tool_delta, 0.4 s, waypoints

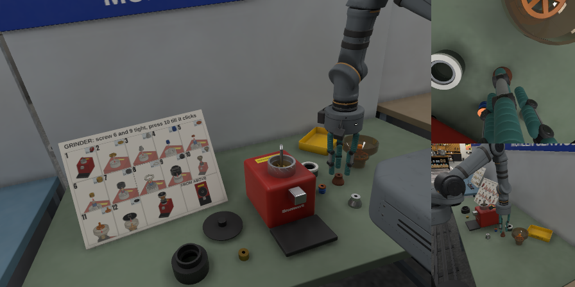R 329 487 726, 1 100 1, 97 -1 24, 35. Base. Camera 542, -5 44 90, 99 12 0

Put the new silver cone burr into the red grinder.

R460491432501500500500 B500500500
